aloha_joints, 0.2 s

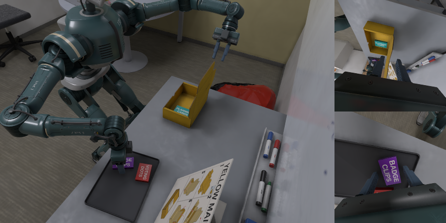R joints 68 73 -72 103 83 -88 -2, 425 -387 775, 0 0 -100, -53 85 0, 70. L joints 106 39 -98 62 135 -82 -68, 575 186 975, 0 -62 -79, 100 -1 0, 32. Torso joints 257. Base. Camera 773 -712 1531, -31 62 -72, 88 47 3
[1.842, 0.686, -1.710, 1.083, 2.352, -1.439, -1.185, 0.29, 1.180, 1.267, -1.258, 1.803, 1.449, -1.535, -0.043, 0.63, 0.257, 0.000, 0.000, 0.000]

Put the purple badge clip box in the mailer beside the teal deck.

[1.842, 0.686, -1.710, 1.083, 2.352, -1.439, -1.185, 0.29, 1.171, 1.267, -1.261, 1.802, 1.443, -1.523, -0.043, 0.63, 0.257, 0.000, 0.000, 0.000]
